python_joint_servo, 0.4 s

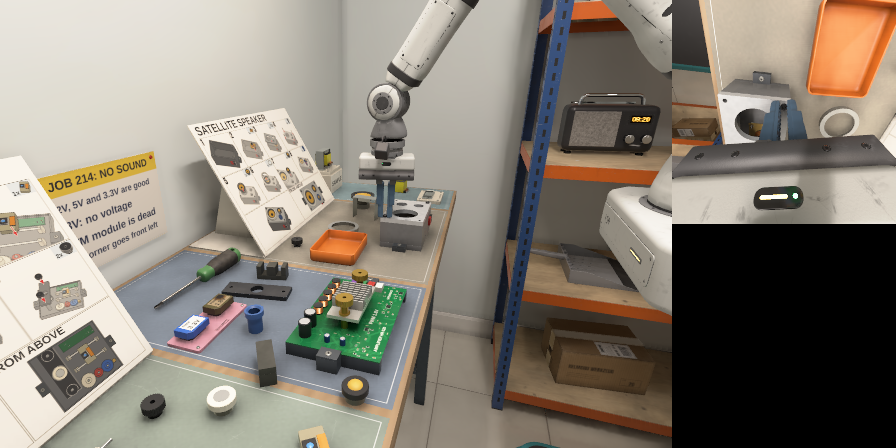R joints 5 40 107 1 33 -107, 576 -44 80, 0 1 -100, 98 20 0, 8. Torso joints 592. Base. Camera 397 748 357, 32 -88 -35, -94 -34 -1
arm.servo_j([0.088, 0.697, 1.872, 0.011, 0.574, -1.872])
arm.gripper.move(0.008)
torso.move(0.592)
base.move(0.000, 0.000, 0.000)

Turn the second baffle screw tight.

arm.servo_j([0.088, 0.696, 1.876, 0.011, 0.567, -0.905])
arm.gripper.move(0.005)
